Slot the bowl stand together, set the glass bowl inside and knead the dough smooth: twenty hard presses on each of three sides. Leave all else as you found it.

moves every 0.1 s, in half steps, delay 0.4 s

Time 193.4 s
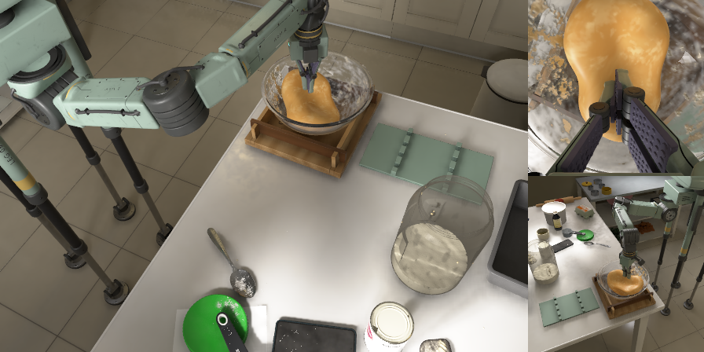C554 R515695463501600500600499510000e452645400

R498534499e501510498
R498490499
R498448492
R499432475
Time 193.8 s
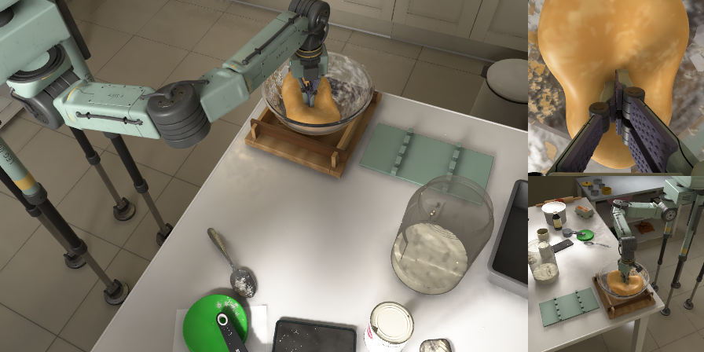C554 R516708462501600500600499510000e453651397

R503436458
R503496468e489494482
R501558487e500522485
R500586500e506536490
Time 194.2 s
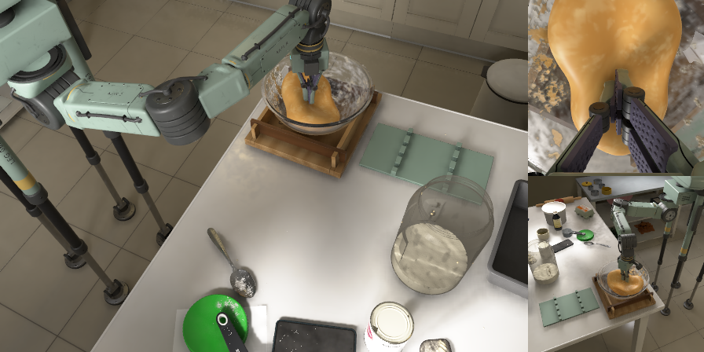C554 R516701461500600500600500510000e452649397

R501582502e506536492
R498560499
R499536496
R499492496
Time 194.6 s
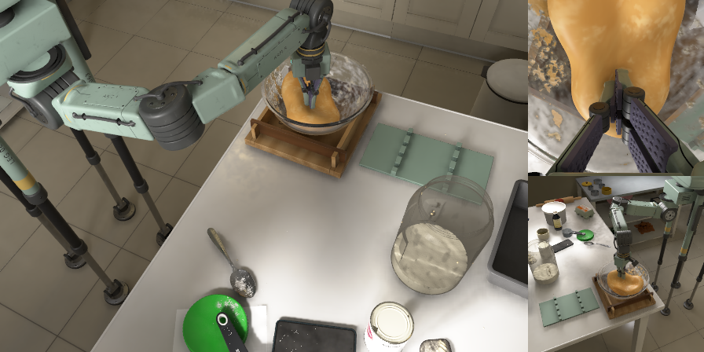C554 R516703456500600500600500510000e450648394

R499450498
R513434503e502470522
R526440509e510472535
R521494509e510498520
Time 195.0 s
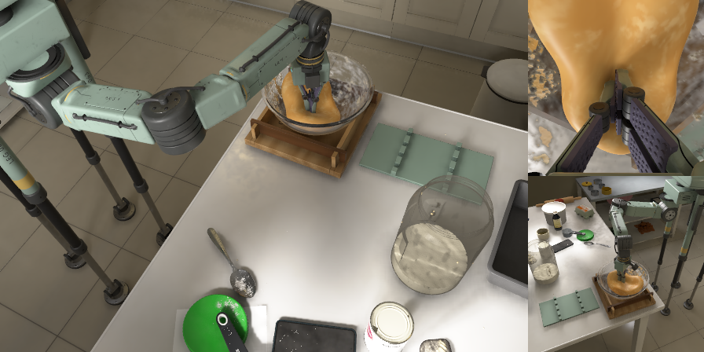C554 R516707456501600500599499510000e451651393

R509556504e508526498
R502586499e505536488
R499584498
R499552498
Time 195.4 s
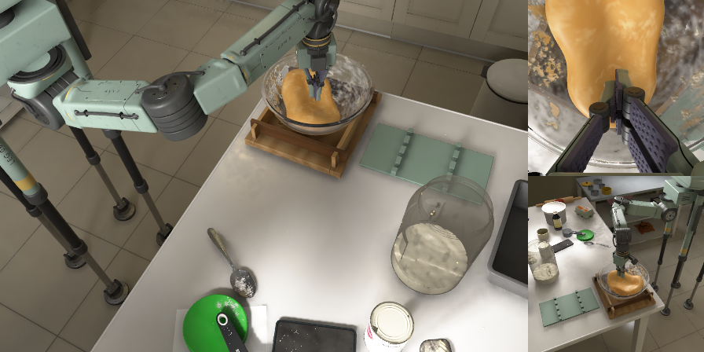C554 R520695457500600500600500510000e452646398

R498526499
R499484498
R499442502
R500424523e504464528
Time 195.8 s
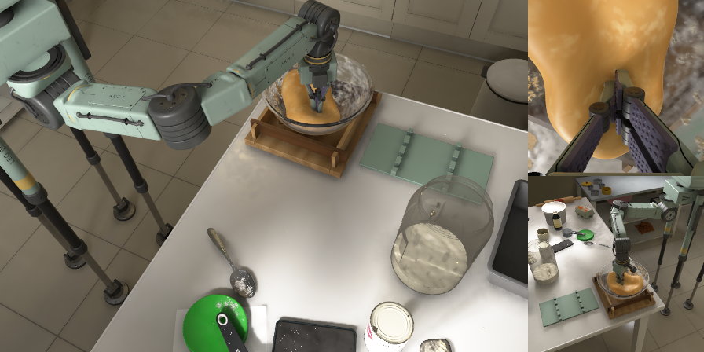C554 R520709458501600500600499510000e453652397

R502434543e510464543
R502496535e509494524
R501558512e508526500
R501586498e507540488
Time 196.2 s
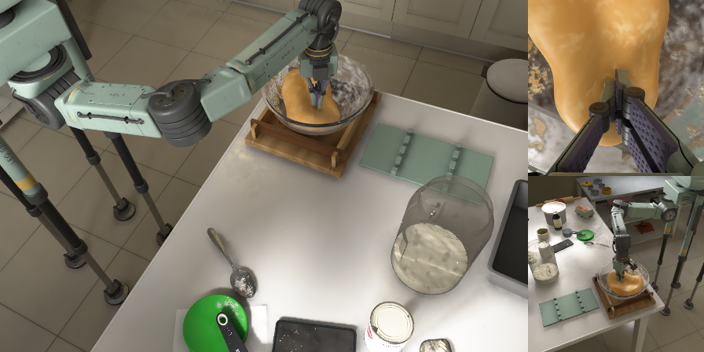C554 R520701458500600500600500510000e453650398

R500580500e506536490
R500550500
hold
hold
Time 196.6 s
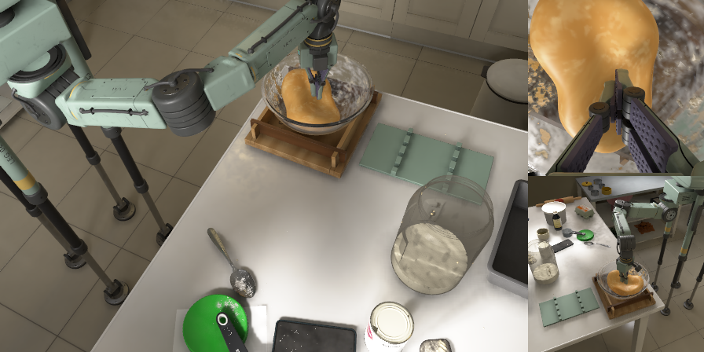C554 R521704464500600500600500510000e455648402

hold
R498480499
R494438502
R478422519e493458510
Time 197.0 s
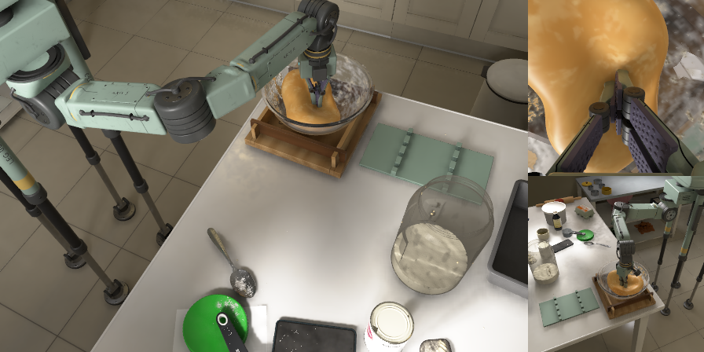C554 R521709464501600501600499510000e455652401

R463434531e492460508
R473496522e498492501
R491560507e507526494
R500592500e507542488
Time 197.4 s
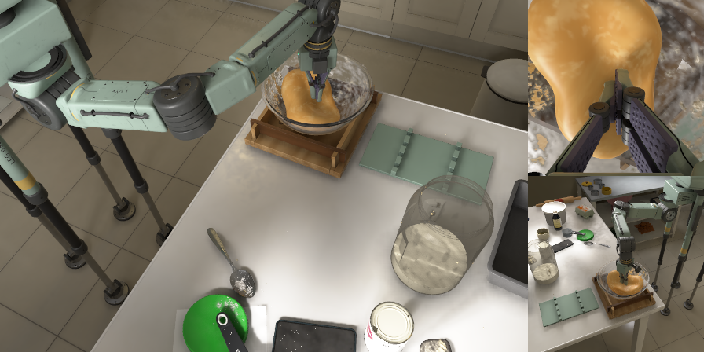C554 R520701464500600500600500510000e455650402

R500588500e508540492
R498562499
R498538499
R498494499
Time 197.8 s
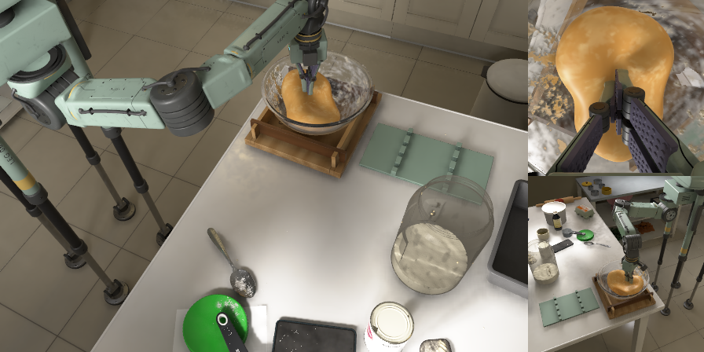C554 R515704468500600500600500510000e454648402

R492450494
R478430473e478460479
R468434453e468460459
R477492463e477488463
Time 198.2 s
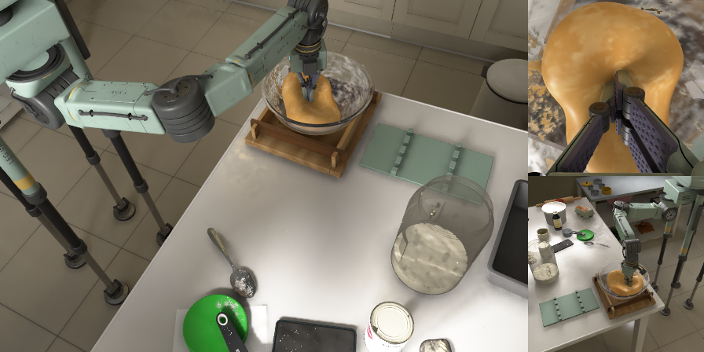C554 R516708468501600501600499510000e455651401

R492558486
R500592500
R500588500
R499572498
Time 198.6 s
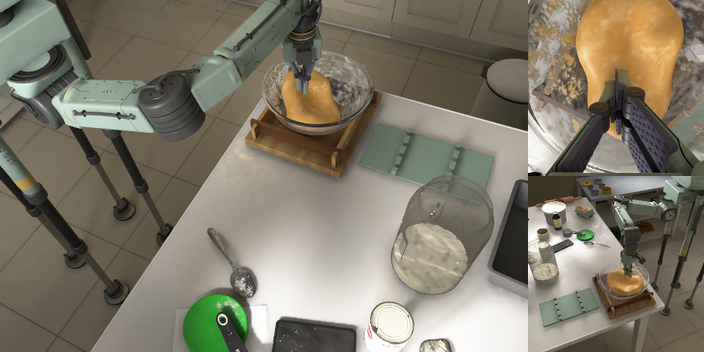C554 R511695462501600500600499510000e451645396

R499550496
R496504495e498494501
R501458496e496474507
R519440501e502472520
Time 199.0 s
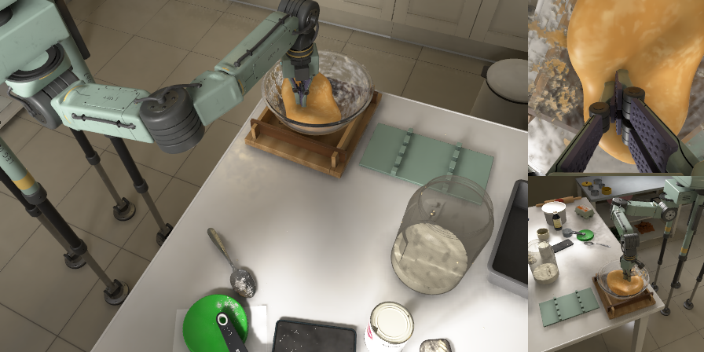C554 R511707462502600500600498510000e451650393

R533440507e512478534
R525496507e510498520
R511558501
R501590498
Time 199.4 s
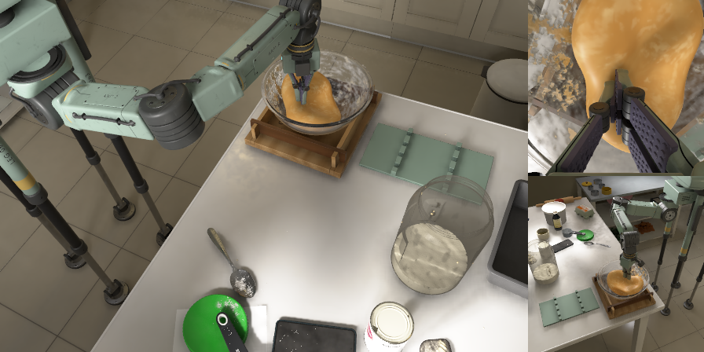C554 R511701461500600500600500510000e450648394

R500588500
R498558501
hold
R497540497
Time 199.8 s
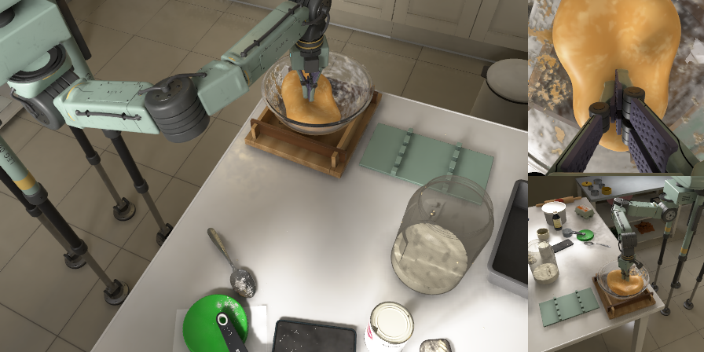C554 R516704462500600500600500510000e452647398

hold
hold
R497506497e498494501
R497474497499500502540e497478505
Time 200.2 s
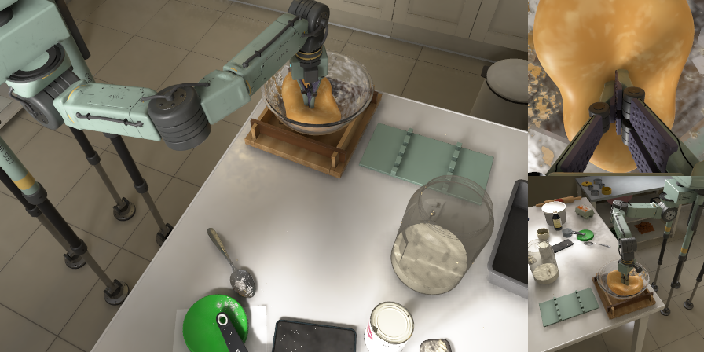C554 R516709463501600501600498510000e453652397

R498442499499500502540e494466508
R498412499500500500540
R497394503500500500540
R498396507500500500540
R500422515500500500540
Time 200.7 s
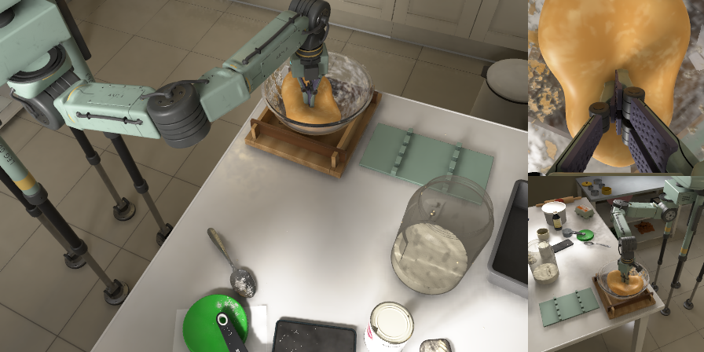C554 R516706462501600500600499510000e453650397

R500440521498500501540e501468533
R499454527499500502540e502472535
R500460531500500500540
R500468531500500500540
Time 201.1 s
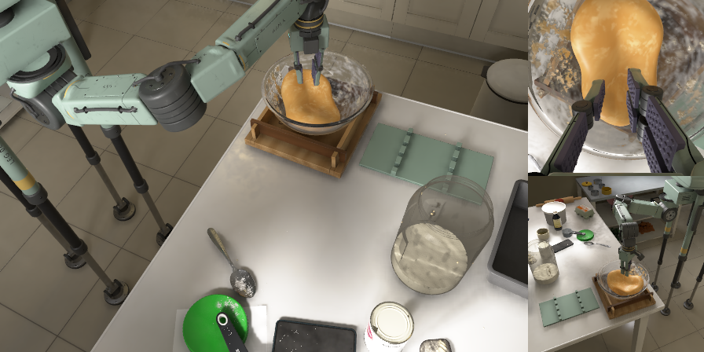C554 R515686463501600500600499510029e451641400

R500472535500500500540
R501474539500500500540
R500476535500500500537
R499478534
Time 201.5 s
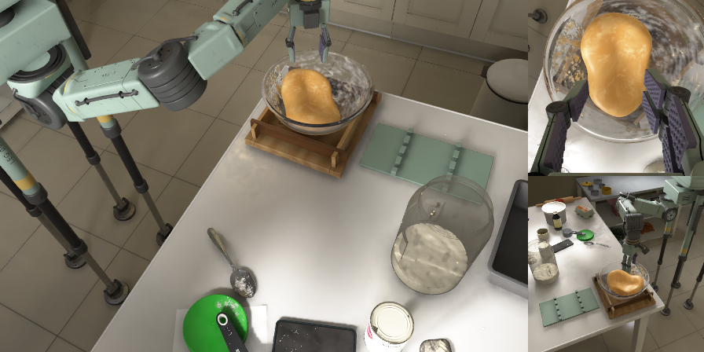C554 R515675468500600500600500510065e452635408

R500480529
R499488519
hold
hold
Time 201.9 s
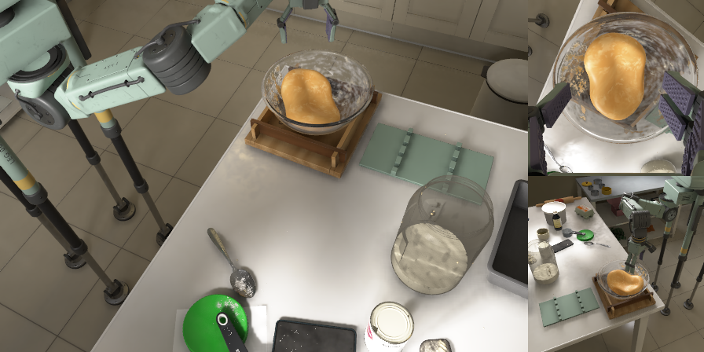C554 R515669476500600500600500510100e453633415

hold
R500514494500500500460
R501528487500500500460
R501534483500500500460
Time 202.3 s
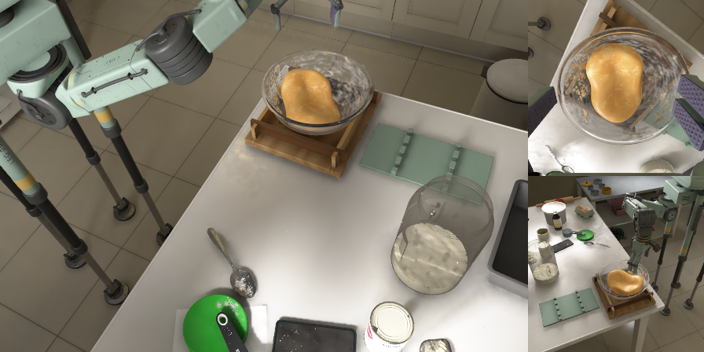C554 R515666480500600500600500510120e454632420

R502532485500500500460e498508478
R500532485500500500460
R500530485500500500460
R500532485500500500460
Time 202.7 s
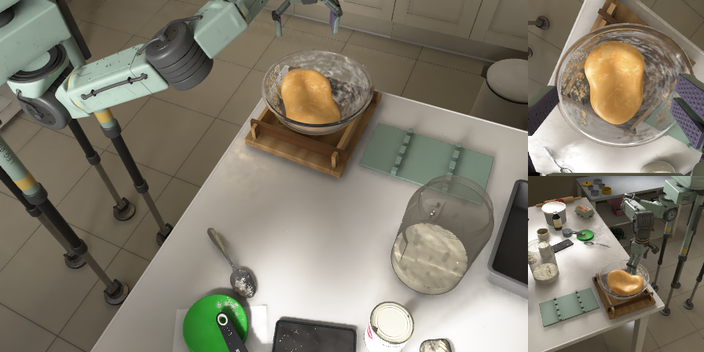C554 R515670478500600500600500510113e454634418

R500532485500500500460
R502530485500500500460
R502532485500500500460
R500532485500500500460
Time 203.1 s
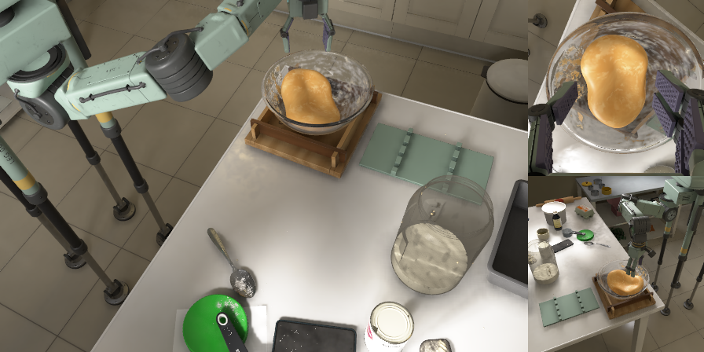C554 R515677475500600500600500510079e454636413

R498528486500500500460
R500518492500500500463e497502490
hold
hold
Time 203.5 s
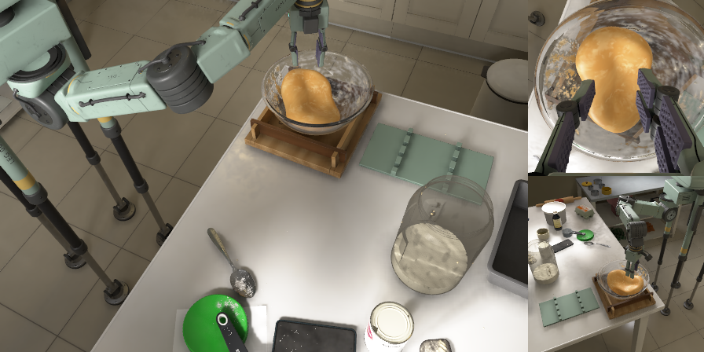C554 R516684472500600500600500510042e454640409

hold
R500506500
R500518500
R500556500
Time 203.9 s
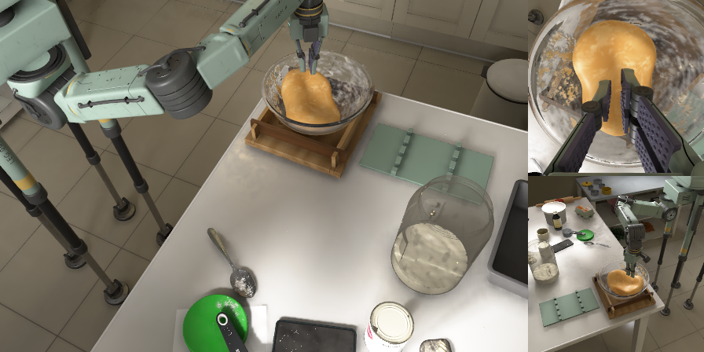C554 R515687471500600500600500510006e454641406

R500592500e505540482
R500610500e508548483
R500602500e506546486
R500562500
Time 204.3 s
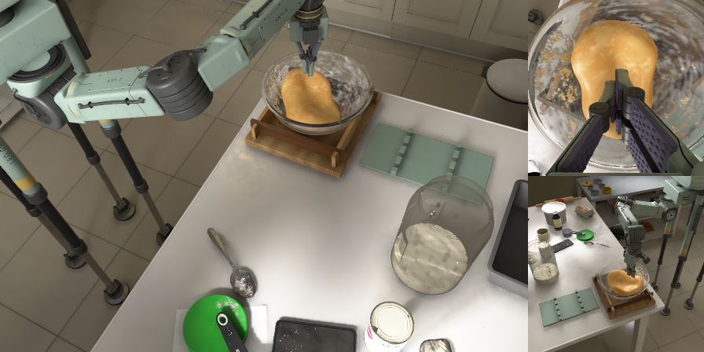C554 R515690471500600500600500510000e454641406

R498534499
R498490501
R497442497
R500414477e485456498
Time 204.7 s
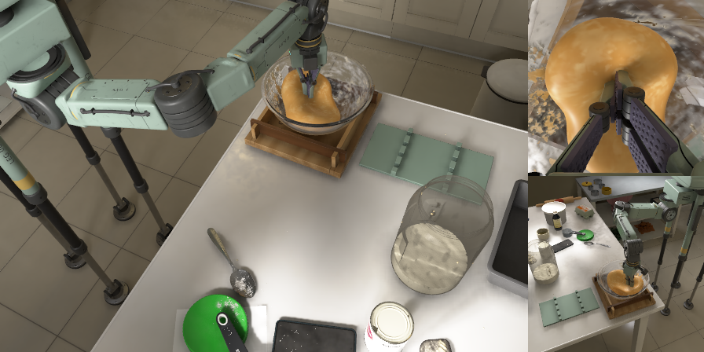C554 R516708470501600500600499510000e455650403

R503410460
R503484468
R503564489
R502606499e506544484
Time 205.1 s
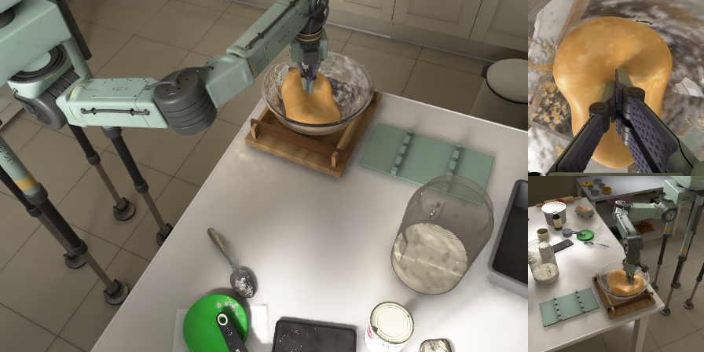C554 R516700470500600500599500510000e455649403

R500598500e507542490
R498560501e504528493
R498536499e501514496
hold
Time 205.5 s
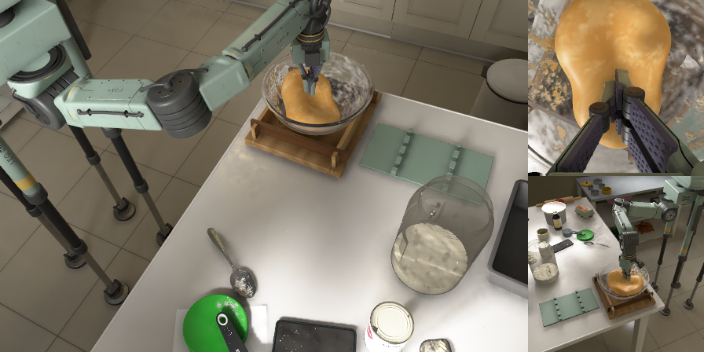C554 R516702464500600500600500510000e453647400

hold
R496520499
R496482499
R498436494
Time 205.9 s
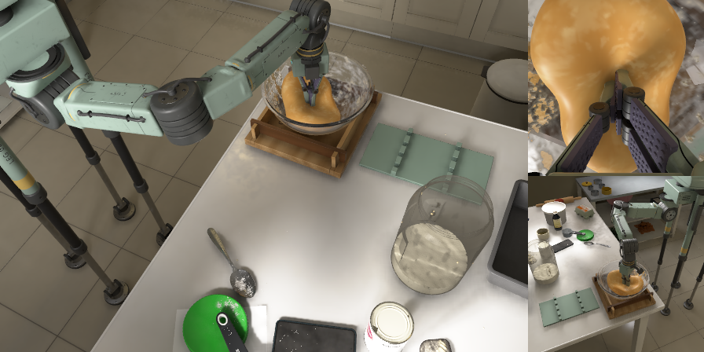C554 R517709465501600500600499510000e454651399

R501410475e487458499
R503414460e480456489
R501488468
R501568489
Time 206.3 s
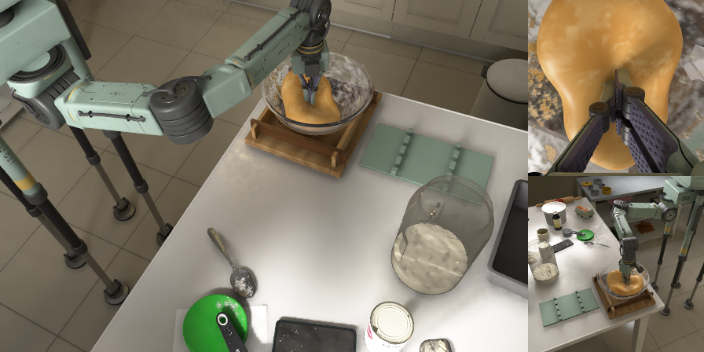C554 R516705464500600500600500510000e454650399

R502608499
R500604500e507548488
R498566501e502524493
R498534499
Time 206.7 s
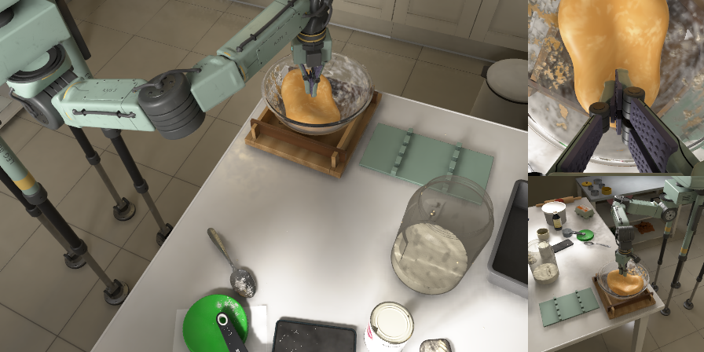C554 R517697458500600500600500510000e451644397

R497490497
R498444492
R499418475e487460497
R504416462e481458491
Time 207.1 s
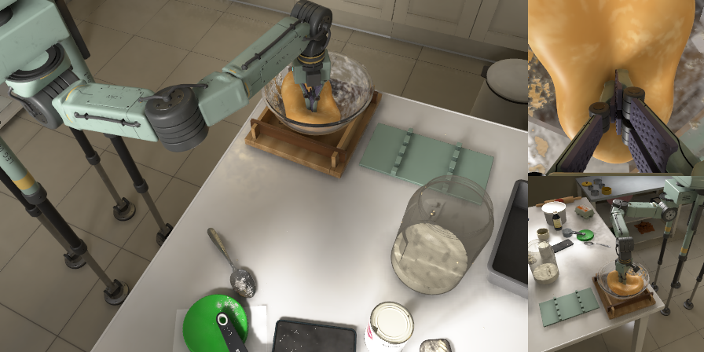C554 R517709459502600500599498510000e452651395

R502484470
R501564489
R502606499
R500600500e505542488
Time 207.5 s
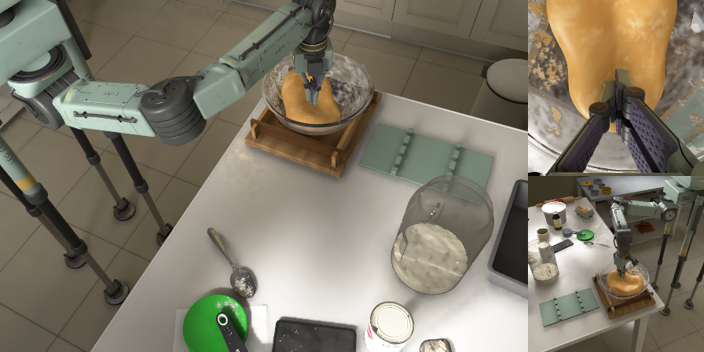C554 R517696455500600500600500510000e451647396

R498570499
R496542495
R498496494
R495450497
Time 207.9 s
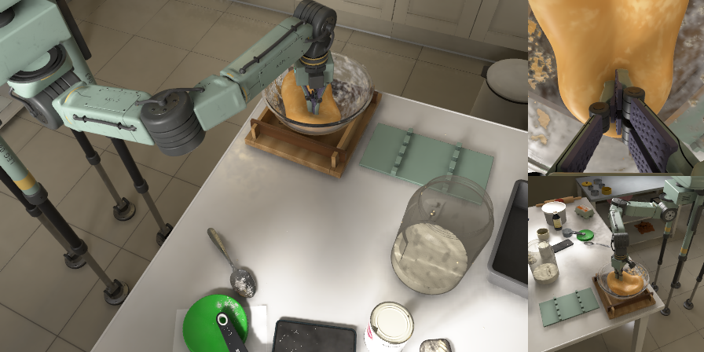C554 R518707453501600500599499510000e450650393

R482424518e495462512
R472422535e494456516
R478484531e500486508
R493564512e506530492
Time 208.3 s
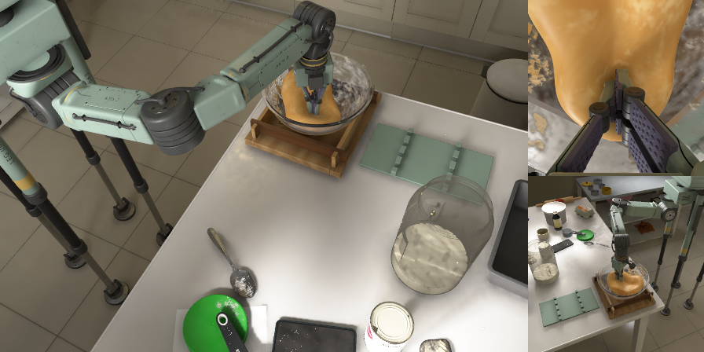C554 R518705453501600499599499510000e451650393

R502604499e509548487
R502598499e507544490
R498566499
R497546497
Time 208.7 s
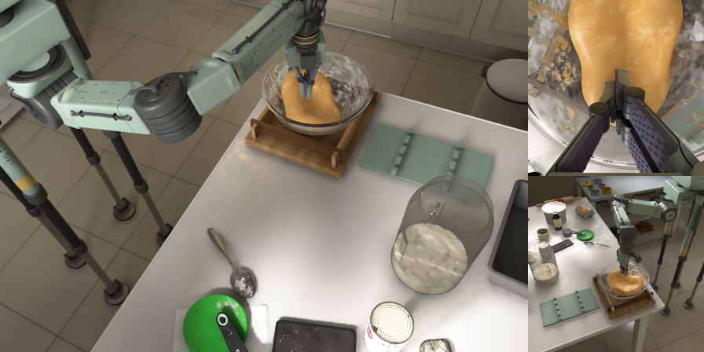C554 R513698458500600499600500510000e450644395

R496500495
R496454501
R493428527e501462527
R491422550e505454540
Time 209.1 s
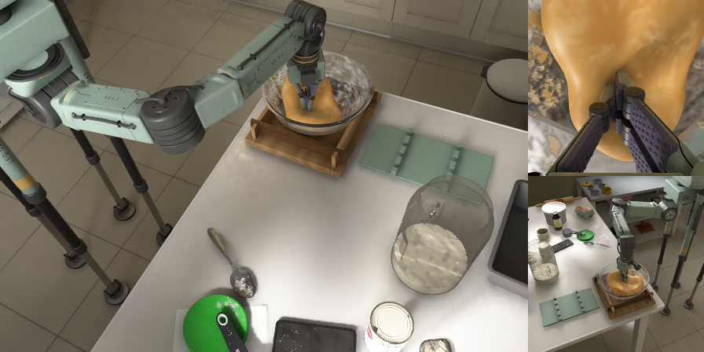C554 R514708459502600500600498510000e451651393

R493484541
R497562518
R500604500
R502594499e507544490
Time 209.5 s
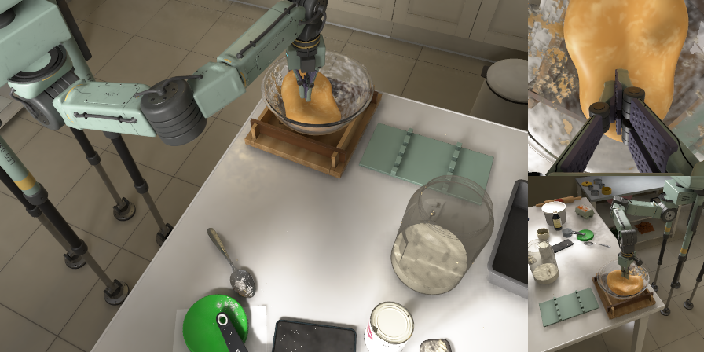C554 R513697462500600500600500510000e451647396

R498570501e505528495
R496548499
R495502497
R496456501
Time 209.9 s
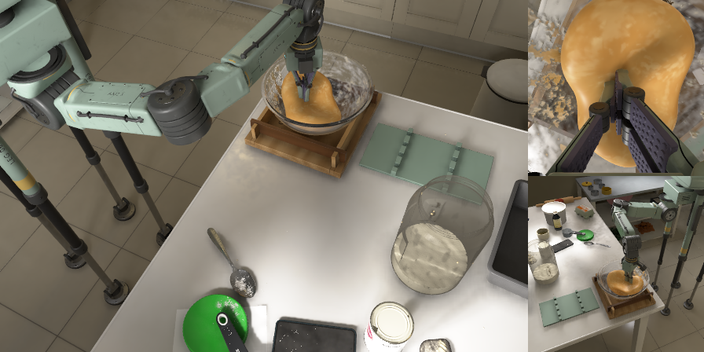C554 R513706466501600500600499510000e453649398

R509432518e505466532
R518426534e509464547
R514484527e511492530
R507560510e511530503
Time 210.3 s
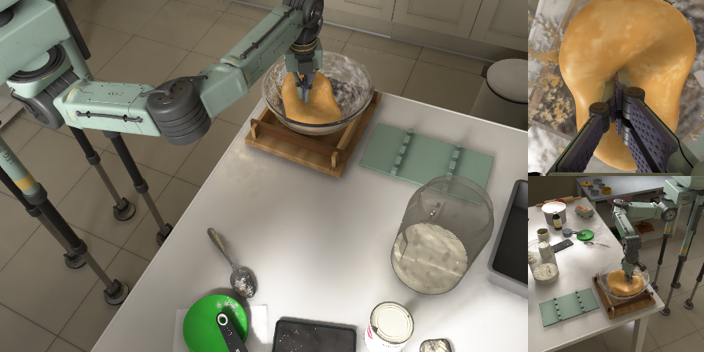C554 R513705466501600500600499510000e453649398

R504600499e509544489
R500596500e507544488
R496564501e504528493
R496550499
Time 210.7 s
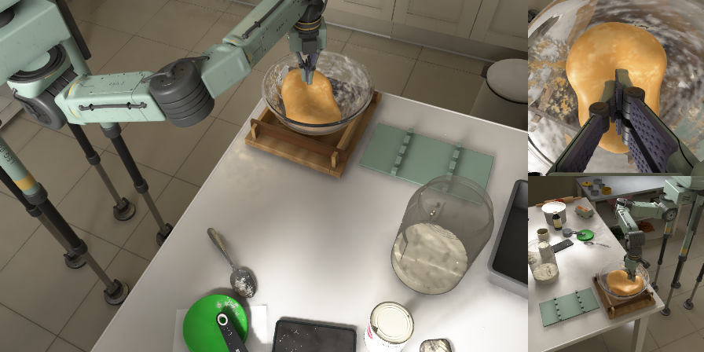C554 R515698471500600500600500510000e455645405

hold
hold
R496494501
R499448498
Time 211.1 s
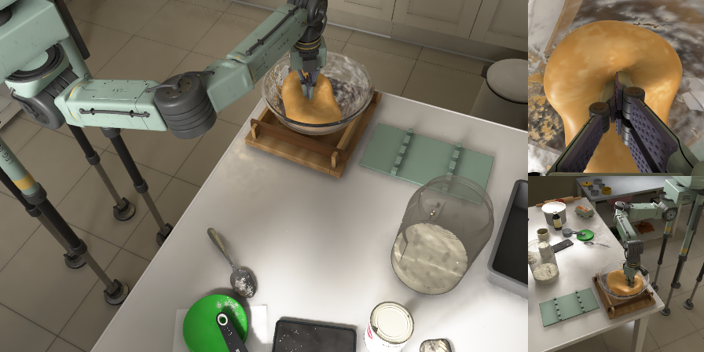C554 R516709471502600501600498509000e456651403

R512426482e492464508
R522424467e491462505
R518488474
R509558489
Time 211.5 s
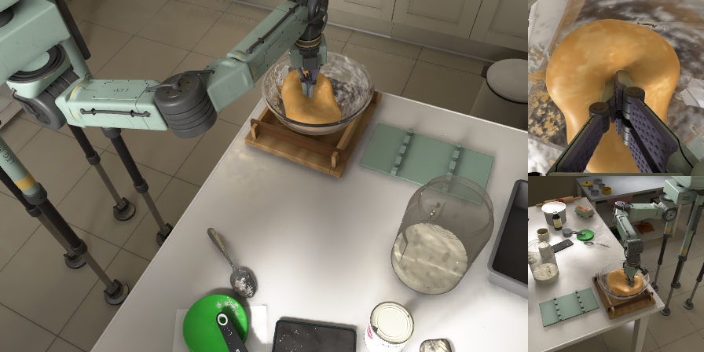C554 R516706471501600500600499510000e455650403

R501596498
R499592498e505540488
R500554500
R498528501
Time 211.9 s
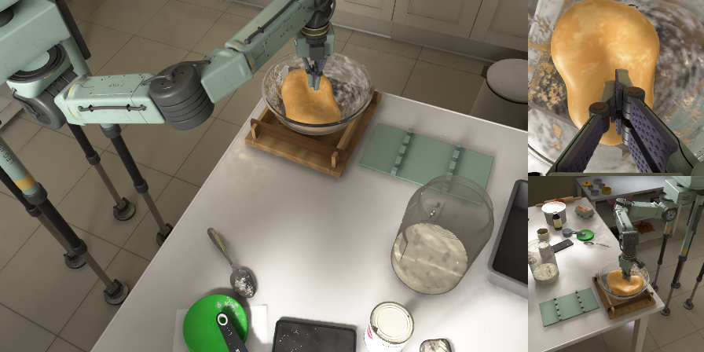C554 R519698466500600500600500510000e454646404

R500486500
R498442494
R498420471e486460494
R498426451e479460479
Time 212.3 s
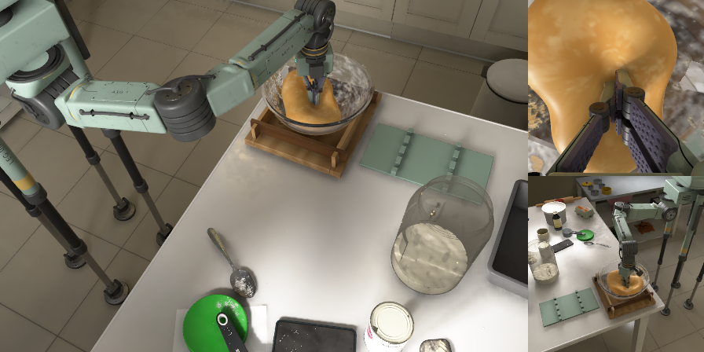C554 R519709466501600500600499510000e455652402

R500492463e490496478
R503562487e502528485
R502596499e507542490
R500588500e506538490
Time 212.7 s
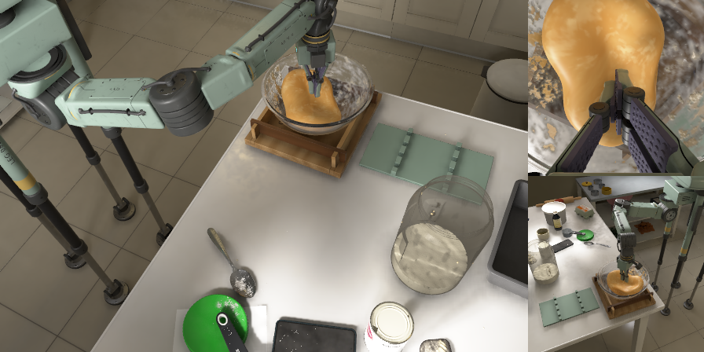C554 R519697462500600500600500510000e454647401

R498556501
R498528499
R499486498
R496442499
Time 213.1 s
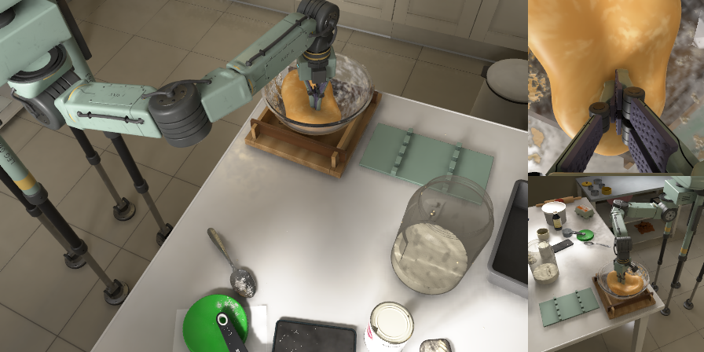C554 R520708459500600500600500510000e453650398

R486420510e492460508
R479426521e493458510
R486494516e499492502
R496562507e504526493
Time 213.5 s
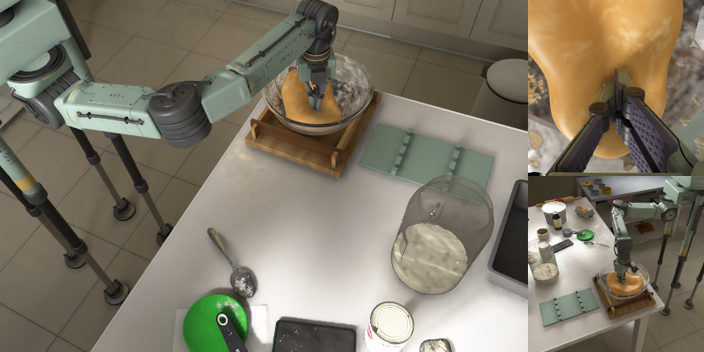C554 R519706459500600500600500510000e453651397

R502594499e507544488
R500588500e508542492
R498556501
R497540497
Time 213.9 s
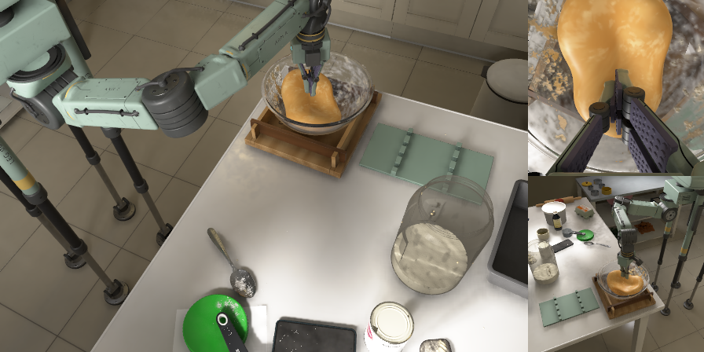C554 R516699462500600500600500510000e452645399

hold
hold
R497528497
R497502497
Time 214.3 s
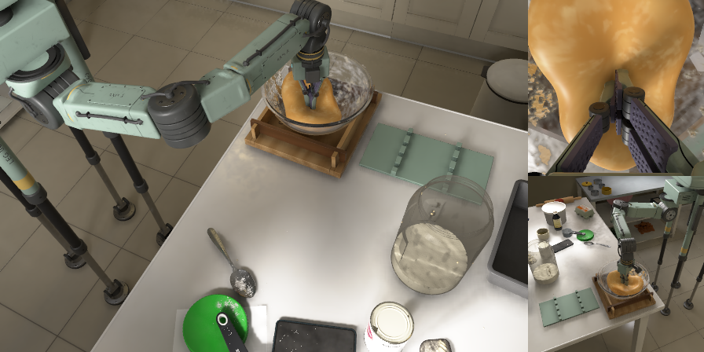C554 R517709462501600500600499510000e453651397

R497470497499500502540
R498434499499500502540e494466508
R498406501500498500540e494454514
R500396506500498500540e494450523
R501404510500500500540e495454526
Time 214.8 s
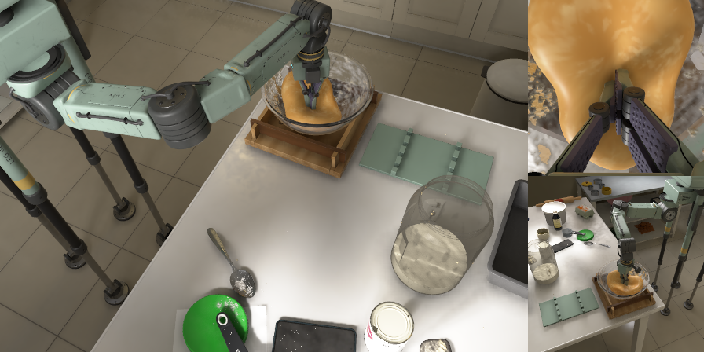C554 R517708462501600500600499510000e453651397

R499430517500500500540
R496450524500500500540
R498466530500500500540
R497474534500500500540
